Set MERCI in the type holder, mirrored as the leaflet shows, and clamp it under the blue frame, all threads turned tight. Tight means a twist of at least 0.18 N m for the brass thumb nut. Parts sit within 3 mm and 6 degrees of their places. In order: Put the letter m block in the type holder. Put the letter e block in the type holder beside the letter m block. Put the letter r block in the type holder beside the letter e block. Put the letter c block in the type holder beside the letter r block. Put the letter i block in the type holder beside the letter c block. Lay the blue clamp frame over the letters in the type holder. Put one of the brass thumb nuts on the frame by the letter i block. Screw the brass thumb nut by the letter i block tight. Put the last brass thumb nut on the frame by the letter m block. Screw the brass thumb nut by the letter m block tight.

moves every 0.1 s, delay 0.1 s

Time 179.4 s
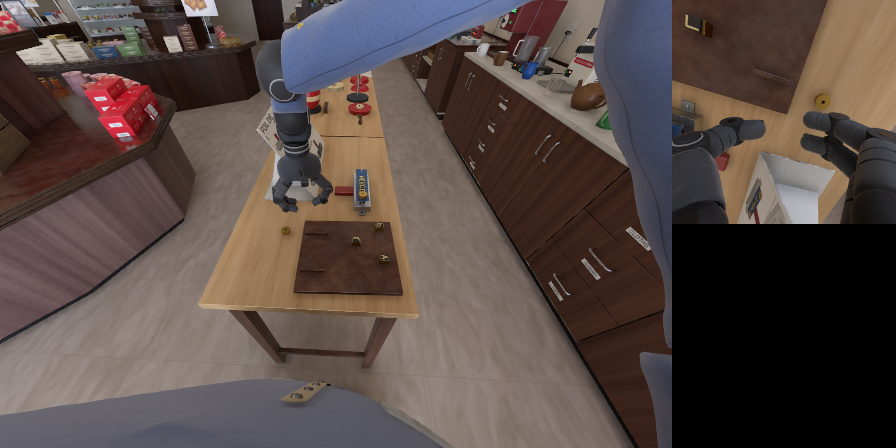C548 R475617372500600500404500471043t500467658i515531660m485532660e570487339

R466525484500468501500e465508505
R475520488499477501500
R487511493500488501500
R495504497500495501500
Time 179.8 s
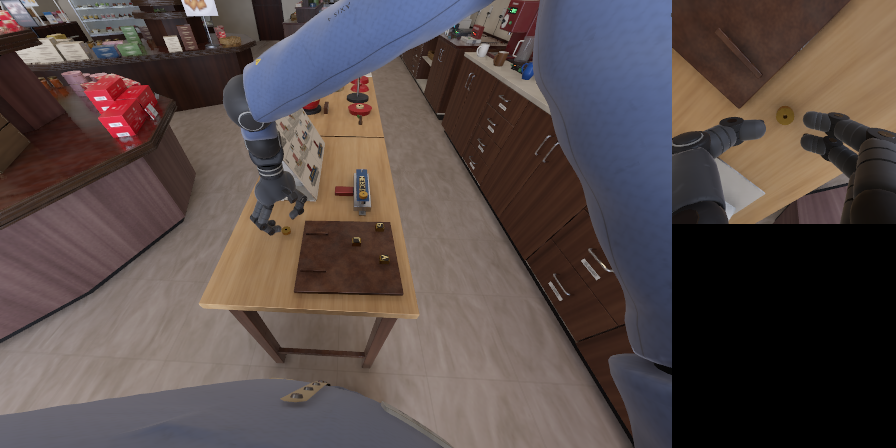C548 R460627366501600500428500430043t500467658i515531660m485532660e554489341

hold
R500499499
hold
hold
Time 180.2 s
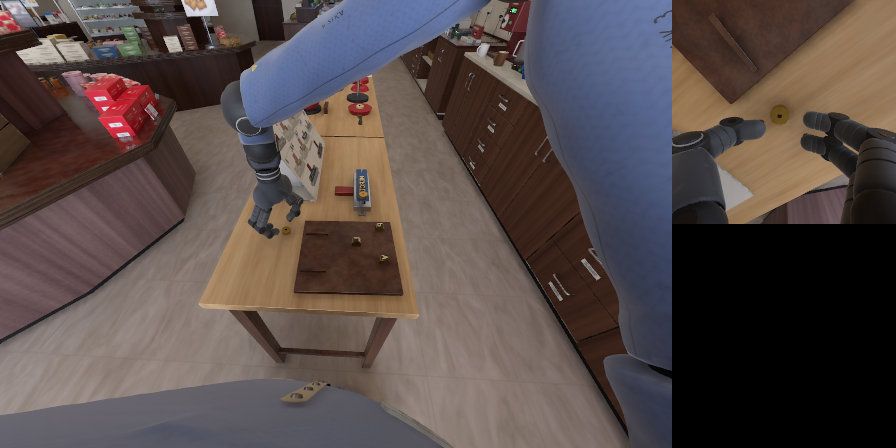C548 R459628365500600500432500427043t500467658i515531660m485532660e553490341

hold
R500499499
R501499499
hold
R501499499
hold
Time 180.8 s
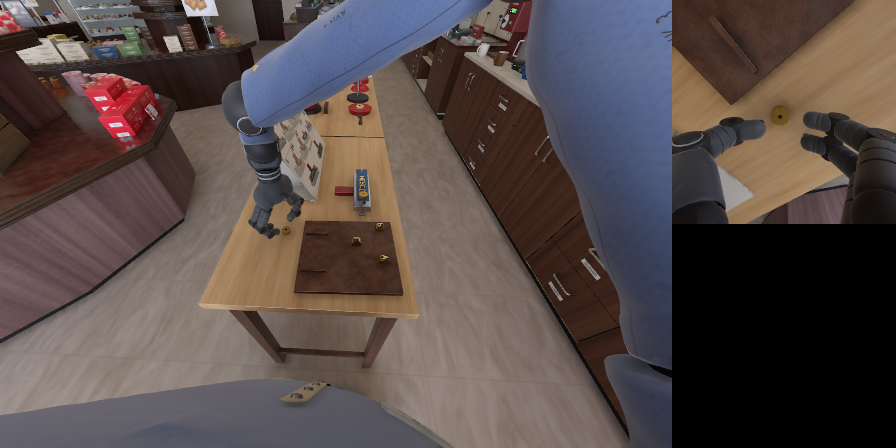C548 R459628365500600500431500427043t500467658i515531660m485532660e553490341

hold
R502502500501500500500t500502500i500499500
R504506501t500501500m500499500
R504510501
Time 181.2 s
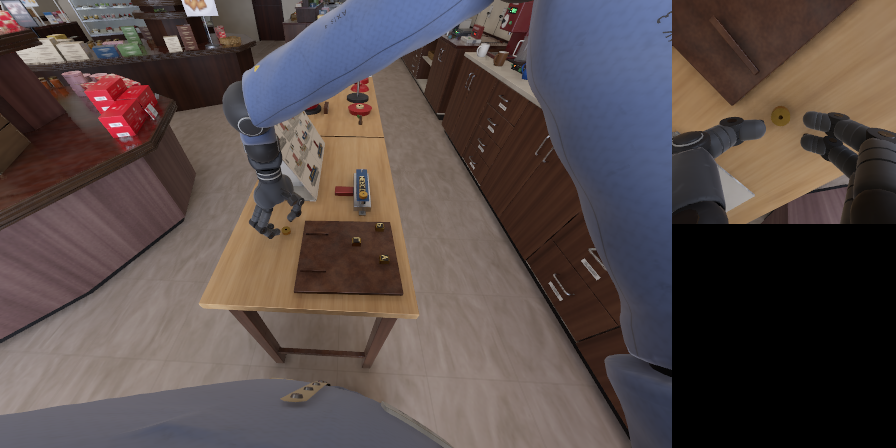C548 R460629365500600500431500427042t500467658i515531660m485532660e554490341

R503513500
R501512499
R500510499
R500507499
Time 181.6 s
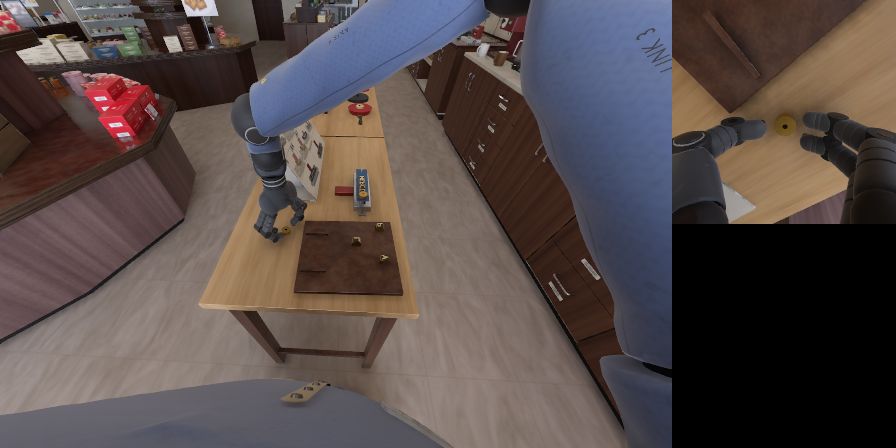C548 R461634365500600500431500427041t500468658i515531660m485531660e554494343

R500504499
hold
hold
hold
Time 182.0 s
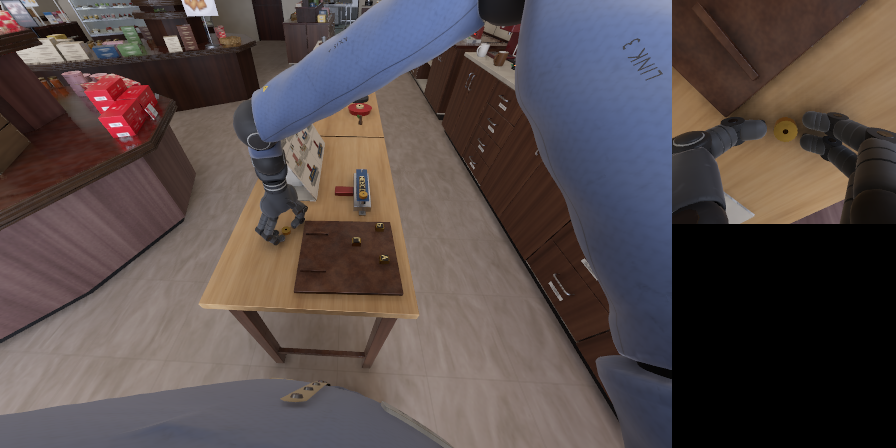C548 R462637365500600500431500427041t500468658i515531660m485531660e554496344

Rt500505500i500495500m500495500
hold
Ri500495500m500495500
Rt500503500i500495500m500495500
Ri500495500m500495500
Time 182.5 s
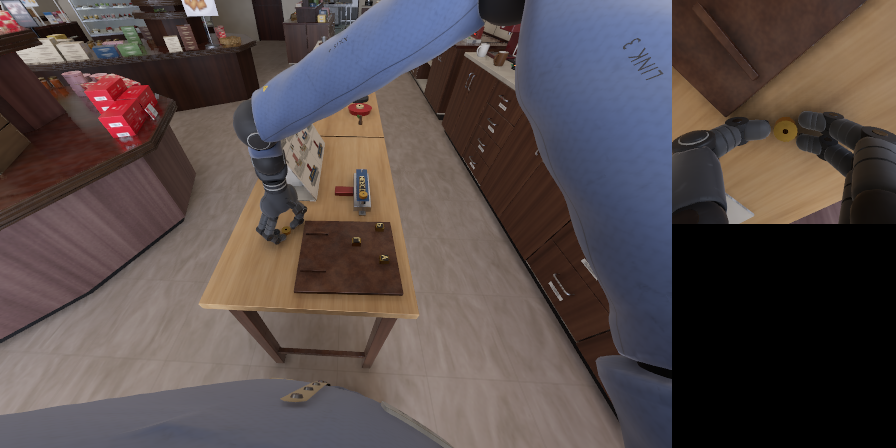C548 R461637365500600500431500427031t500473658i515525660m485526660e554496344

Rt500503500i500495500m500495500
Rt500503500i500495500m500495500
Rt500504500i500495500m500495500
Rt500504500i500495500m500495500
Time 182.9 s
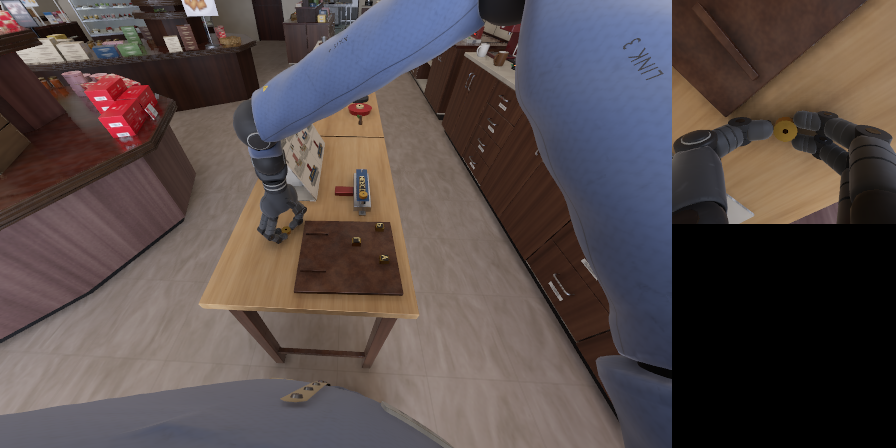C548 R461637365500600500431500427021t500476659i515519660m485520660e554496344

Rt500499500i500499500m500499500
Rt500502499i500498499m500499499
Rt500505497i500496498m500497498
Rt500507496i500495497m500495497
hold
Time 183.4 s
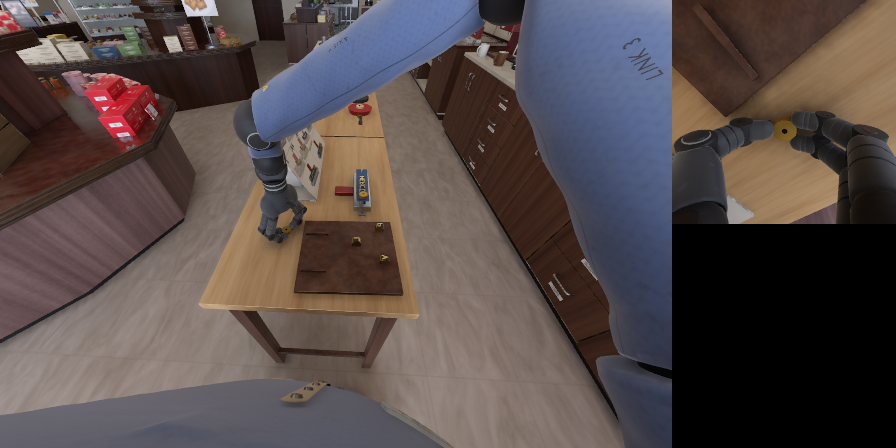C548 R461637365500600500431500427018t500477658i515518660m485518660e554496344

Rt500507497i500493497m500493498
hold
Rm500494498
hold
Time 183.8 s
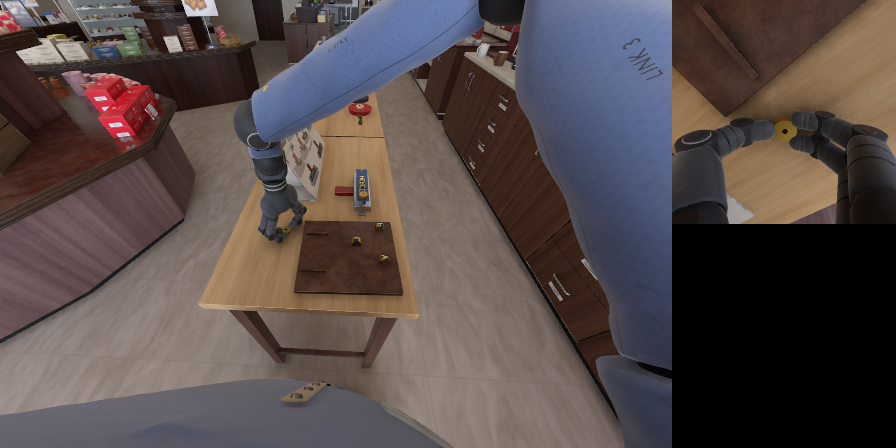C548 R461637365500600500431500427017t500478658i515517660m485517660e554496344

hold
R499495500e498496498
R500488501
R505474505500496500500
R512462511500489500500
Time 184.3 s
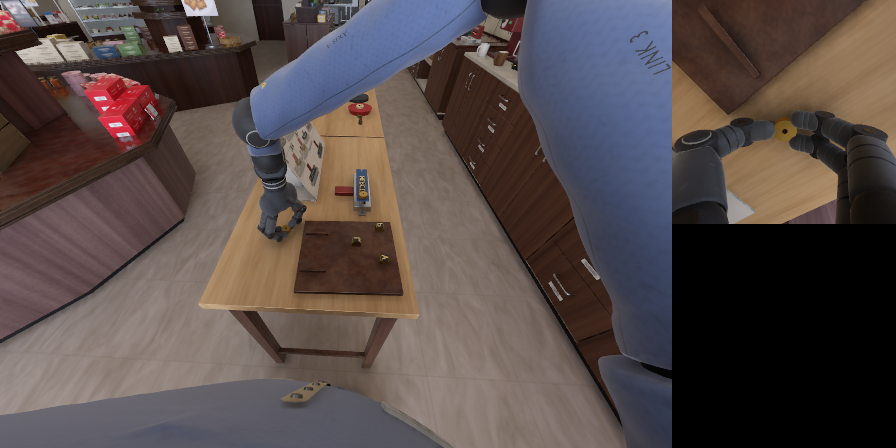C548 R461635366500600500431500427017t500478658i515517660m485517660e554493342

R523458523500479500500
R533462534500470500500e517466480
R538475539500464500500
R540487541500462500500
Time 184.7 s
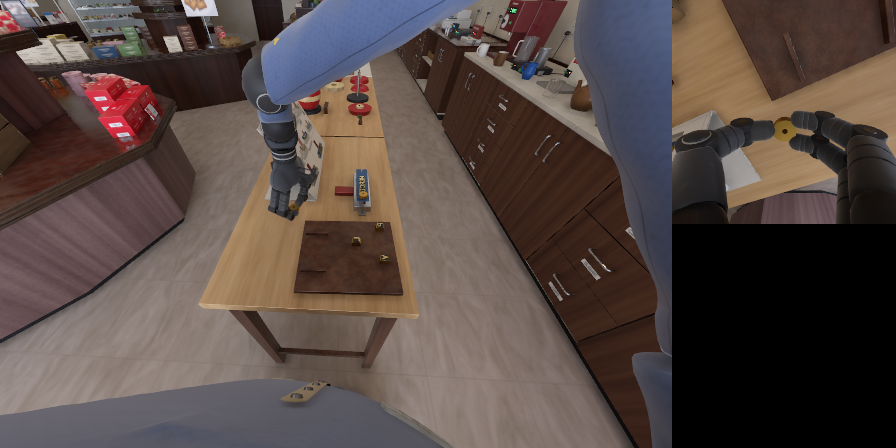C548 R469620374500600501451500413017t500478658i515517660m485517660e561480335

R541495543500462500500
R540498542500462500500e502491494
R541499542501461500500e497491495
R541498543501460500500
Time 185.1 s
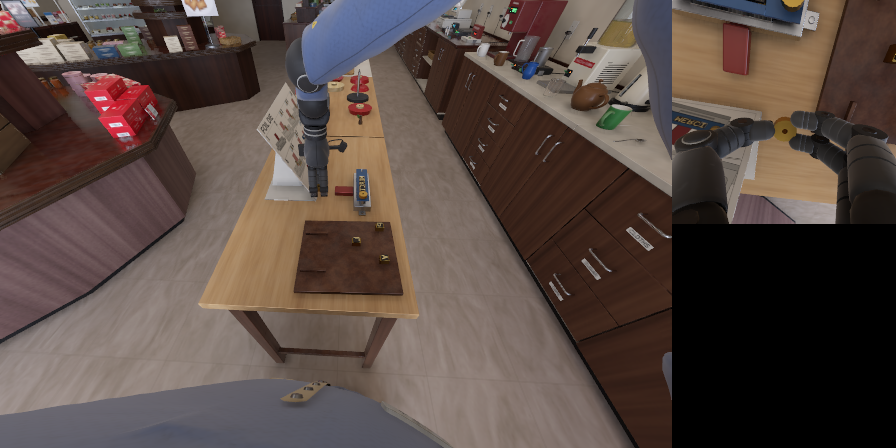C548 R487615392499600500507500400017t500478658i515517660m485517660e565474331

R543498544501460500500
R542499544501460500500
R542499544501460500500
R540501542501461500500
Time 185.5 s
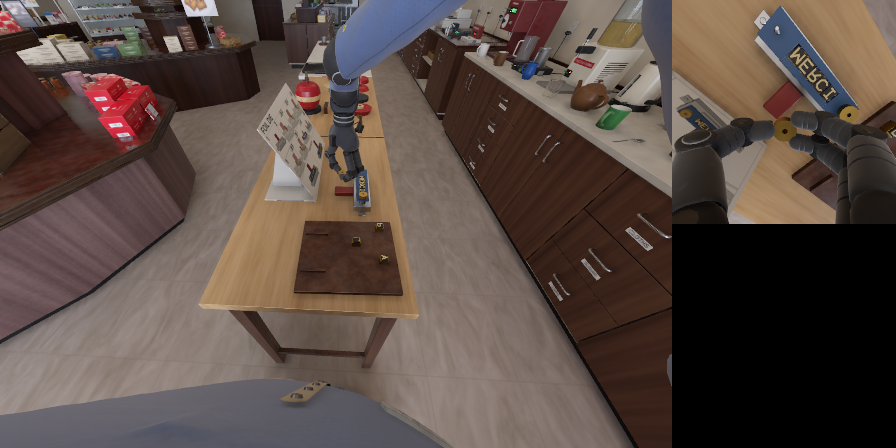C548 R508615414499600499569500428017t500478658i515517660m485517660e563472330

R534505536501467500500
R526510527501474500500e505522513
R516511516502484500500e511522513
R507508507501494500500e508515509
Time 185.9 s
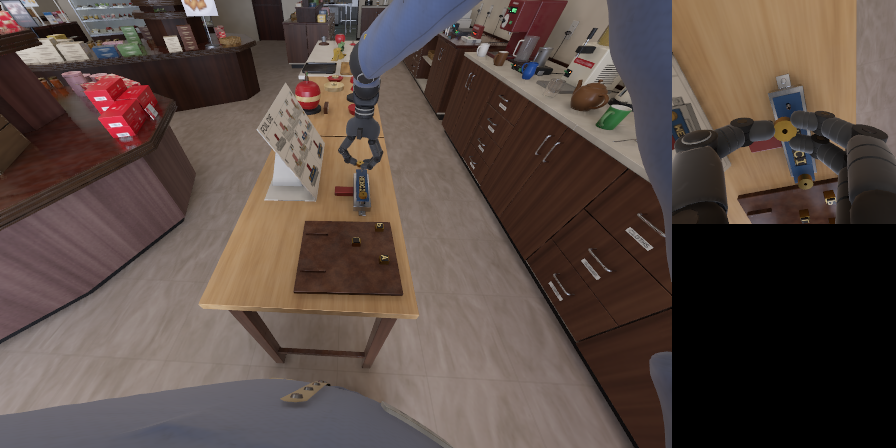C548 R524618430500600499596500471017t500478658i515517660m485517660e561477333

R500503501501498500500e503509506
Re500506504
hold
R499498499
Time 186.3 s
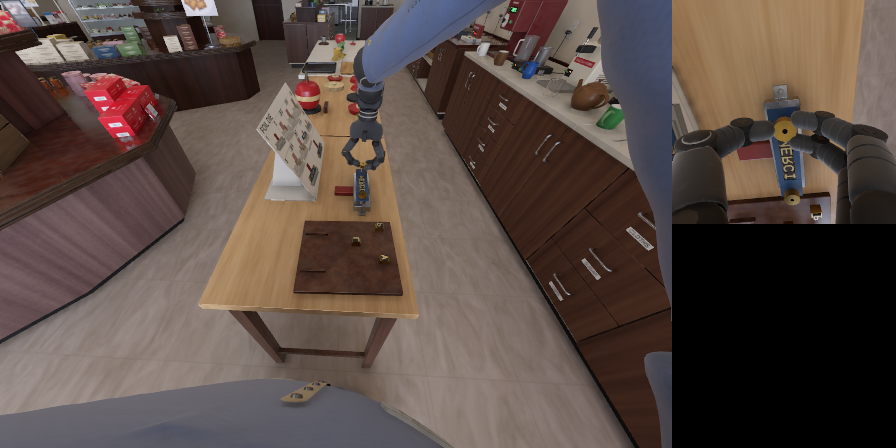C548 R526620432499600500597501477017t500478658i515517660m485517660e564480335

hold
R498499499
R497500499500500499500e501509505
R497501499e503511507
R498502500e504511506
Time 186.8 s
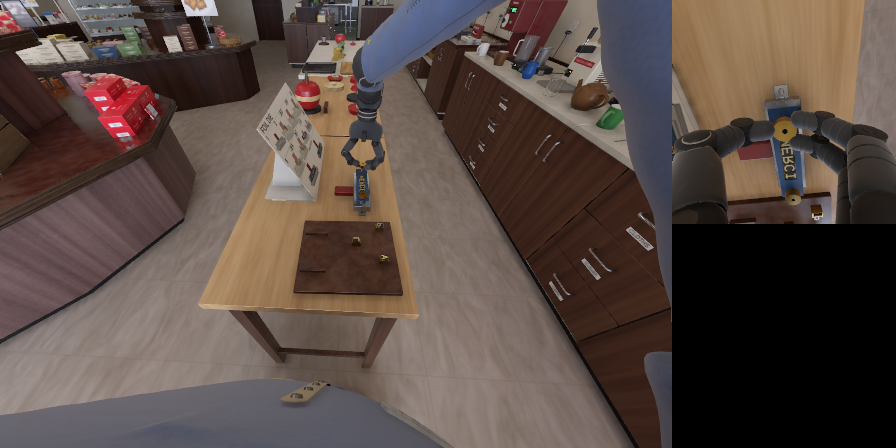C548 R526620432500600500597500477017t500478658i515517660m485517660e564481336

R498502500e504510506
R499502499e505510505
R499500499e505510505
R499501499e505511505
